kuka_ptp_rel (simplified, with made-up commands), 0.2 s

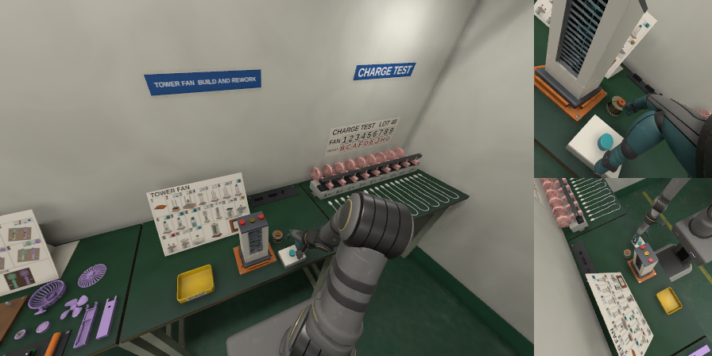R joints 59 21 20 137 95 24 -130, 380 -128 91, 2 15 -99, 100 3 3, 81, tips 13 -10 103, 20 89 104, 6 89 105. Torso joints 569. Base. Camera 20 127 776, 75 -29 -60, -36 -93 0

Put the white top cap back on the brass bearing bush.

PTP_REL {A1 -4.67, A2 2.02, A3 -2.90, A4 -0.13, A5 14.63, A6 -1.41, A7 -15.28}
